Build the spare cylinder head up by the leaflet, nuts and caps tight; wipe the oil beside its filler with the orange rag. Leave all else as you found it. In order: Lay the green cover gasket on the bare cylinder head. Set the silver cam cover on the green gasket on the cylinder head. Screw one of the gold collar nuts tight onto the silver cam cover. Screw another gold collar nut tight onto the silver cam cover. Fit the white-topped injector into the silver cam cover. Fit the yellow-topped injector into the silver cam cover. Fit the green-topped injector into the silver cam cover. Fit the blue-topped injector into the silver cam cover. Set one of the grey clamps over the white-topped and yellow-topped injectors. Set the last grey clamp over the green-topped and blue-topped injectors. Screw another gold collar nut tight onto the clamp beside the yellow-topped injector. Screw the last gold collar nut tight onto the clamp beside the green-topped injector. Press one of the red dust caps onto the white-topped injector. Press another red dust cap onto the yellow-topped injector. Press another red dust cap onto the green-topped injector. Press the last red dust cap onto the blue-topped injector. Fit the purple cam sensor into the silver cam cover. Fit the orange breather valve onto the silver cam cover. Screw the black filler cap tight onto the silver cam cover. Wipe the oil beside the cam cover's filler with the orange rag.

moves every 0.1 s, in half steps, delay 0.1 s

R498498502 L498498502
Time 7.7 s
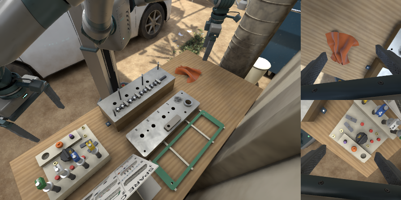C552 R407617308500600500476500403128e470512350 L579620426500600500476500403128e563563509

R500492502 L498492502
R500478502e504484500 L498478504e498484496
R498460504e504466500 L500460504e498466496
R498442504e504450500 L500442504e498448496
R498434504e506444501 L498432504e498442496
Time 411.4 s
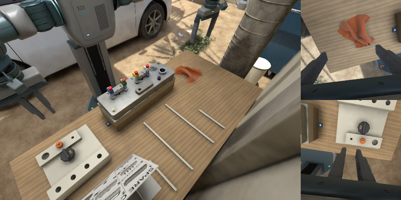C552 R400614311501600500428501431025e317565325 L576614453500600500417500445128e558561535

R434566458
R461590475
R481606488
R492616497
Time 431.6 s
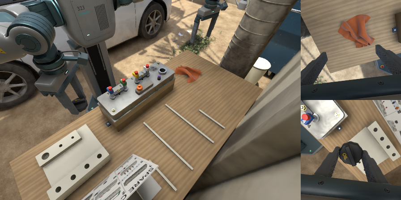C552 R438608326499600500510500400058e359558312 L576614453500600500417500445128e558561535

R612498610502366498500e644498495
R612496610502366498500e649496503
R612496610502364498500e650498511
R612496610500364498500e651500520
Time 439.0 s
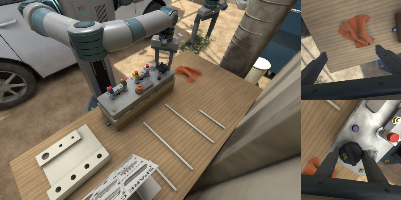C552 R517630403501600501405501532058e451559348 L576614453500600500417500445128e558561535

R498498500500500500512
hold
hold
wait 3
R496498502500478500500
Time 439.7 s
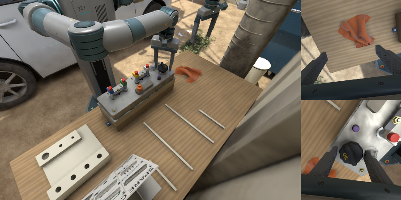C552 R517630403501600501405501532070e451559348 L576614453500600500417500445128e558561535

R496498502500436500500
R496498502500398500500e504510502
R496498500500374500500
R496500500500366500500
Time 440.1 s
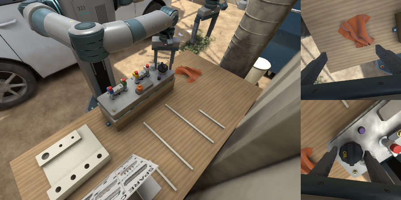C552 R517630403501600501401501487070e451560348 L576614453500600500417500445128e558560535

R496500500500364500500
R498498500500364500500e505514505
R498496500500364500500
R498498500500364500500
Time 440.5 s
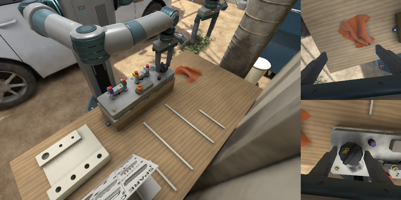C552 R517630403500600501437501422070e451562348 L576614453500600500417500445128e558560535

R498498500500364500500e507510507
R496500500500364500500
R498498500500364500500
R496498500500364500500e504504504
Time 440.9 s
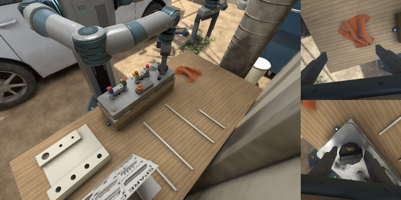C552 R517631403499600501508501400070e452564349 L576614453500600500417500445128e558560535

R498498500500364500500
R496498500500362500500
R498498502502362500500
R496498502502362500500e502504502
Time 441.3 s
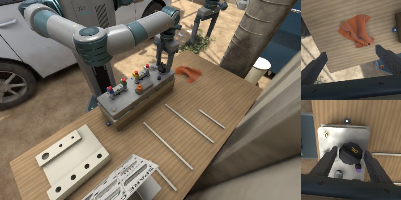C552 R517631403498600500576501434070e452564349 L576614453500600500417500445128e558561535

R498498502500364500500
R498498500500364498500
R498498500500364498500
R496498500500364500500
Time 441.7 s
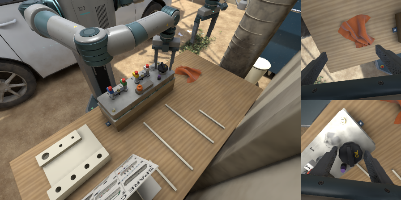C552 R517631403499600499600501505070e452565349 L576614453500600500417500445128e558561535

R496498500500364500500e500502500
R496498500500364500500
R498498502502364500500
R498498500502386500500
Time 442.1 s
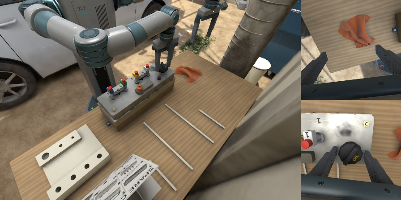C552 R517631403500600499568501573070e452565349 L576614453500600500417500445128e558561535

R498498500500426500500
hold
hold
hold
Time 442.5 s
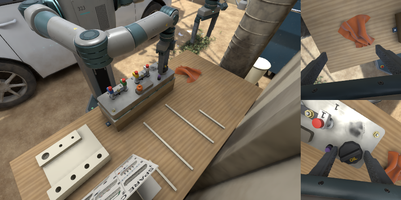C552 R517631403500600499542501591070e452566349 L576614453500600500417500445128e558561535

hold
R496498502500500500460
R496498502500500500460
R498498502502500498460
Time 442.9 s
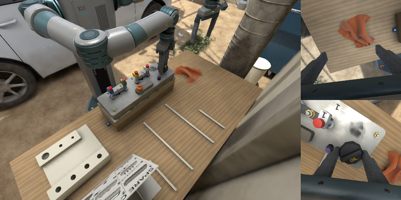C552 R517631402500600498542501591058e452566349 L576614453500600500417500445128e558561535

R498498502502500498490
R498498502502524498490
R498498502500564498490e502496502
R498498502500604500500
R498498502500626498500
